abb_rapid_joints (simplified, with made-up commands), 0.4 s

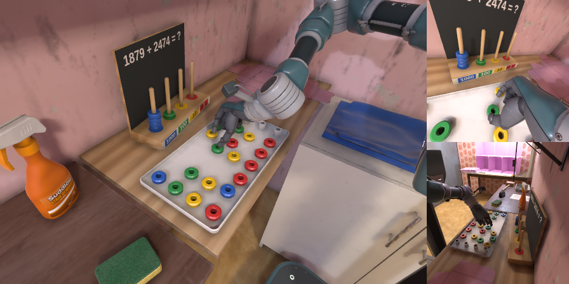R joints 88 22 -115 121 -145 87 -28, 474 32 55, 21 31 -93, 84 -54 1, 27, tips 15 18 125, 16 76 125, 6 44 74, -10 40 66, -22 39 59. Torso joints 691. Camera 170 425 457, 48 -59 -65, -74 -67 6
MoveAbsJ [88.4,22.1,-115.2,121.4,-145.4,86.9,-28.5], v10, fine, tool0;
g_MoveTo 27.1;
Set_thumb [14.8,17.6,124.6];
Set_index [15.5,75.6,125.4];
Set_middle [6.5,43.7,73.9];
Set_ring [-9.8,40.3,65.8];
Set_little [-21.5,39.4,59.3];
Set_torso [691.5];

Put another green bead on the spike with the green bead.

MoveAbsJ [88.3,22.3,-115.4,122.3,-145.7,86.9,-28.5], v20, fine, tool0;
g_MoveTo 27.0;
Set_thumb [14.7,17.7,124.6];
Set_index [15.6,75.6,125.4];
Set_middle [6.5,43.7,74.0];
Set_ring [-9.9,40.3,65.9];
Set_little [-20.9,39.5,58.4];
